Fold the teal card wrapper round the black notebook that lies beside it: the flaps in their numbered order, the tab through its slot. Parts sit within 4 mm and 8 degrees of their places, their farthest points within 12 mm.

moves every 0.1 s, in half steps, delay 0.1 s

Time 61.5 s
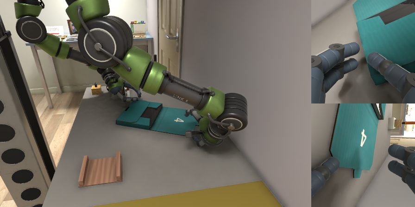C528 R529603399468539586487408536061t500461646i512539646m488540646e470522366 L474605464588536468454543422010t500514645i512487647m488487647e373526460

hold
Rt500497500
R499502503
R498504507
R497506510t500497500
R496504512t500496500
R494504513
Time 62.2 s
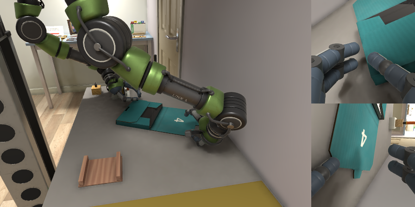C528 R529603399468540586486408537061t500461645i512539646m488540646e470523366 L474605464588536468454543422010t500514645i512487647m488487647e373526460

R492504513
R492504513t500495501
Lt500516504
hold
hold
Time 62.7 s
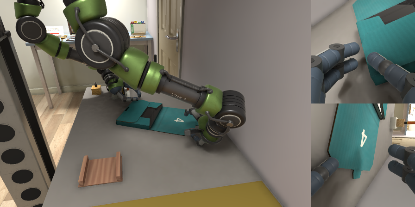C528 R529603400469541586486409538063t500460645i512539646m488540646e468523366 L474605464588536468454543422010t500514645i512487647m488487647e374526459

R493490511
R491474511
R489460510t500497501
R488456508t500502501
R490466508t500505501
Rt500507500
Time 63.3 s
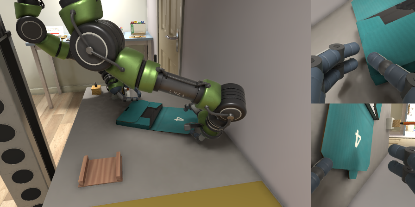C528 R528598401469541586486409538071t500451646i512539646m488540646e464525367 L474605464588536468454543422010t500514645i512487647m488487647e373526459

Rt500504499
Rt500503499
hold
hold
hold
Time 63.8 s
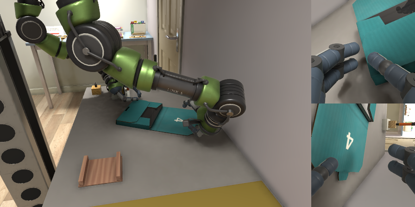C528 R527595401468539586487408537063t500459645i512539646m488540646e463525367 L474605464588536468454543422010t500514645i512487647m488487647e373526460

hold
R500500500
hold
Lt500516505
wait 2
R500502500 Lt500516504
R506514494
R518536483500498500500
R521546480
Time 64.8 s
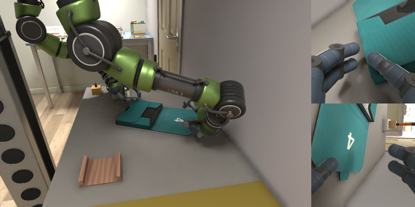C528 R527596401468539586487408537063t500459645i512539646m488540646e463525367 L473605464588536468454543422010t500514646i512487647m488487647e373526459

R516542486
R505528496
R498514507 Lt500516503
R494506513
R491502516
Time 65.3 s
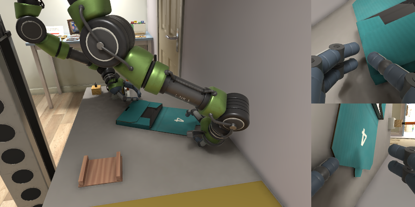C528 R530603399467539586486408536062t500460645i512539646m488540646e471522366 L473605464588536468454543422010t500514646i512487647m488487647e373526459

R491502516t500498500
hold
hold
Rt500498501
Lt500517504
hold
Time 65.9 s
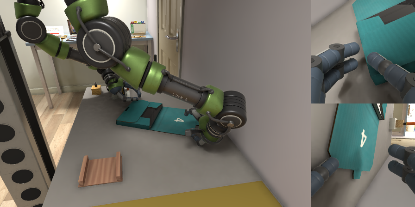C528 R529603400468540586485408537062t500460645i512539646m488540646e469523366 L474605464588536468454543422010t500514645i512487647m488487647e373526459

hold
R496500508
R496498508
R496496508t500498501
R496494508
R496490506 Lt500518504
R496490506
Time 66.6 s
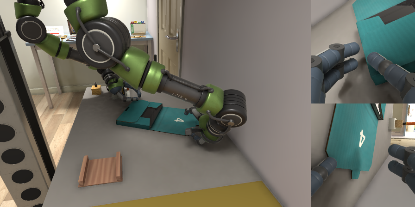C528 R529602400468540586486408537066t500457646i512539646m488540646e469523366 L474605464588536468454543422010t500514645i512487647m488487647e373526460

R496492506t500502500
Rt500504499
hold
Rt500505499
Rt500505500 Lt500517504
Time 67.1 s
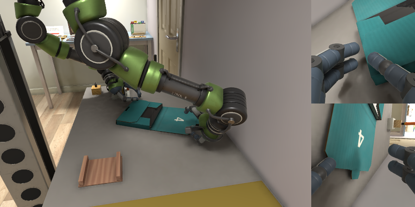C528 R529601400468540586486408537066t500456645i512539646m488540646e468523367 L474605464588536468454543422010t500514645i512487647m488487647e373526460

R496496506t500505500
R494492506
R492486507t500505500
R492484507
R490480508t500506501
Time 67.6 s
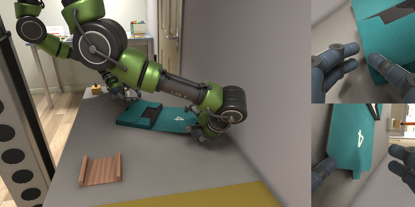C528 R529599400468540586485408537065t500458645i512539646m488540646e467524367 L474605464588536468454543422010t500514645i512487647m488487647e373526459

R490476508
R488472508
R487468511
R483464512t500505500
R481462513
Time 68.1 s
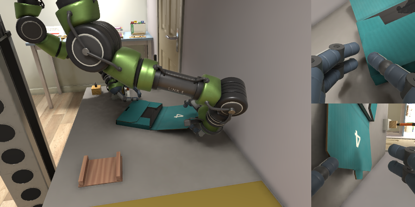C528 R528594400468541586485409538063t500459646i512539646m488540646e463525367 L474605464588536468454543422010t500514645i512487647m488487647e373526459

R483470512
R487482511503500503500
hold
R494498508t500503500
hold
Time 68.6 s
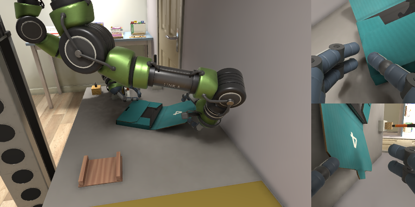C528 R526589401468540586485409538062t500461646i512539646m488540646e459526368 L474605464588536468454543422010t500514645i512487647m488487647e373526459

Rt500502500
R489488510
R479468513
R468452517t500502500
R458444521
R455446522
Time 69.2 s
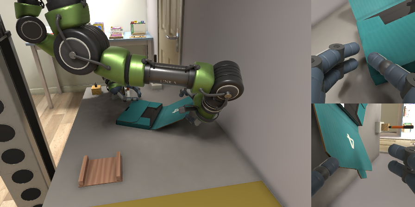C528 R523583402468541586485409538062t500460645i512539646m488540646e455527368 L474605464588536468454543422010t500514645i512487647m488487647e373526459

R455456522t500501500
R470468510t500501501
R494484489t500500501
R524510473t500499501
R552544465
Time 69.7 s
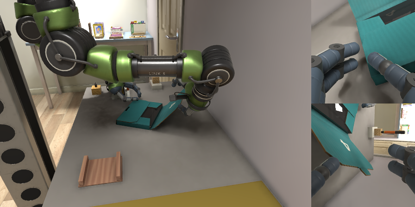C528 R518576403468540586486408537062t500460646i512539646m488540646e447528369 L474605464588536468454543422011t500515645i512487647m488487647e373526460

R564576470t500499500
R560602477
R545612489
R525608498 Lt500517505
R508584504
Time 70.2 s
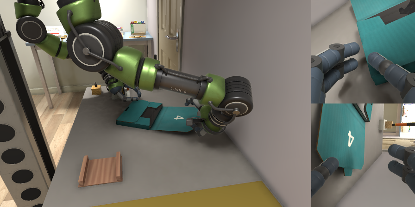C528 R529594398467538586486408536063t500460646i512539646m488540646e464525366 L474605464588536468454543422011t500515645i512487647m488487647e373526460

R499550504
Lt500517504
hold
hold
R501500502
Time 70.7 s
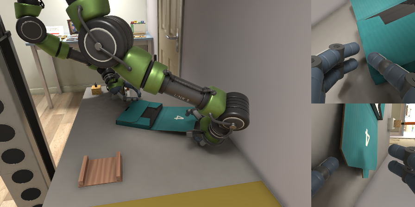C528 R529602398468539586486408536063t500460646i512539646m488540646e471522365 L473605464588536468454543422010t500514646i512487647m488487647e373526459

hold
hold
R503500501
Lt500517503
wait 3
R495504510
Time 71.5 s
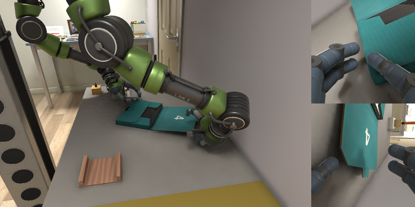C528 R530602398468539586486408537063t500460646i512539646m488540646e471522365 L474605464588536468454543422010t500514645i512487647m488487647e373526460

R488504521503500501500
R484496533505500502500
R486482539
R486458534497504499500
R479434526488508496500
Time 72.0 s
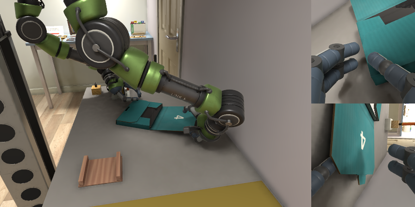C528 R528601403467537587487407535063t500459646i512539646m488540646e468523367 L474605464588536468454543422010t500515645i512487647m488487647e373526460

R470416523476512491500
R454406526466516488500
R437404532463518485500t500500499
R420406538464518483500t500501499
R404416541466518480500
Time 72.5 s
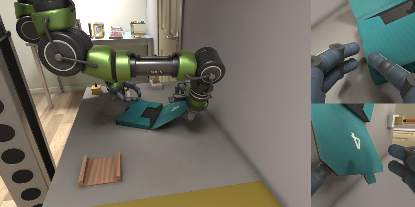C528 R519583409480557580485418555065t500458645i512539646m488540646e445528370 L474605464588536468454543422011t500515645i512487647m488487647e373526460

R393426545469520479500
R384444544473524477500t500503500
R382460545479526475500
R385480541483528476500 Lt500516504
R391494539488530479500t500503500
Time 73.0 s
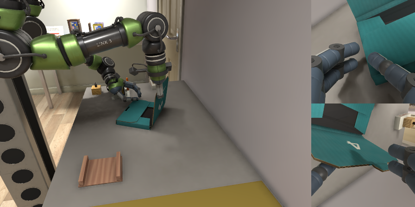C528 R496571418504575566483436575064t500458645i512539646m488540646e415526361 L474605464588536468454543422011t500515645i512487647m488487647e373526460

R397512539492532482500t500503500
R402528542495532485500t500503500
R417544541499532490500
R431556538502532495500t500503500
R448564533506530500500
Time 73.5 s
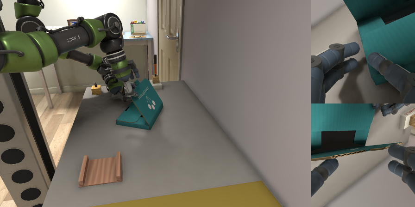C528 R475575427528577557494442581063t500460645i512539646m488540646e415520336 L474605464588536469455543422011t500515645i512487647m488487647e374526460

R460566526509526501500
R473560520509518501500 L501512497
R483552512 L507508502
R492540507t500499501 L509500508
R497530503t500498501 L510494511t500514504
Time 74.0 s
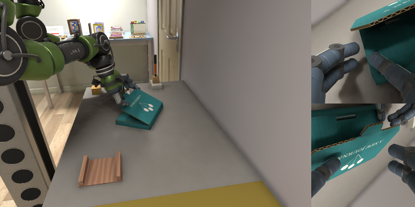C528 R468587431537574556506438578060t500462645i512539646m488540646e426520332 L474604465588536468454543422013t500517646i512487647m488487647e374527460

R503522501t500497501 L506492517
R506514500500500500500t500497500 L501492521t500507502
R508510497t500496500 L484494522507502502500t500502501
R506508498 L464494519515508501500t500497500
R506508498503496501500t500496500 L453492510522510503500t500495499
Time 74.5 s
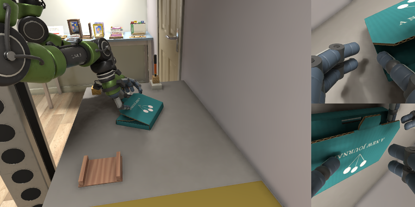C528 R469591431537574556506438578061t500461646i512539646m488540646e426521333 L474602469587537469453544423022t500526649i512487647m488487647e375527459

R505510496504490505500t500496500 L455488498524512502500t500492498
R506516494506484506500t500496500 L463486490524512502500t500491497
R508522491506482506500 L469486483524514502500t500493497
R506522492506486504500t500495500 L475486477524514502500t500496498
L478488472527516504500t500498499
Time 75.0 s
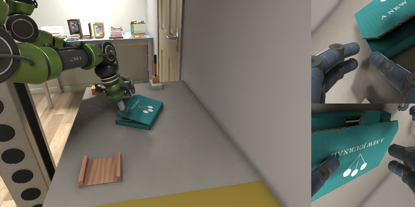C528 R470594430530573561501436576061t500461645i512539646m488540646e421520333 L465600468584545468446556437012t500516646i512487647m488487647e368524453

R501508496503496501500t500494500 L480488471528516503500
L480490471531518504500
Rt500494500 L481490470531518504500
L487492473530518502500
Rt500494500 L490492476530518502500
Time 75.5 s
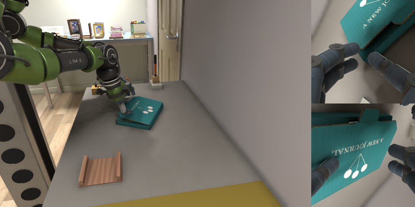C528 R470595430527573563500434575062t500460645i512539646m488540646e419520333 L461598462578554468438566458011t500515646i512487647m488487647e358521454

L495494479533518504500
L497494480533518504500
L501496478535520503500
L503496478535520503500
Rt500494500 L505498477535520503500
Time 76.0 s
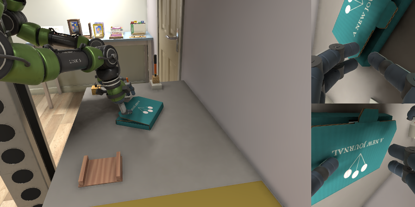C528 R470595430527573563500434575063t500460645i512539646m488540646e419520333 L460597458573563472432572485011t500515646i512487647m488487647e351520464

L507496478533520504500
L510498480533520504500
Rt500494501 L509498484527514504500
hold
Rt500495501
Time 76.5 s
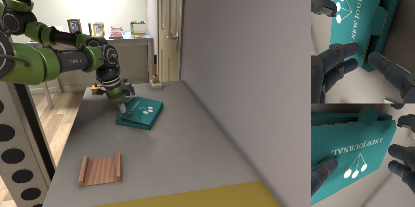C528 R470595430527573563500434575064t500458646i512539646m488540646e419520333 L461596454568570478430571511011t500515646i512487647m488487647e354521476

hold
Rt500496500
hold
Rt500497500
hold
L496500501
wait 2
Rt500497499
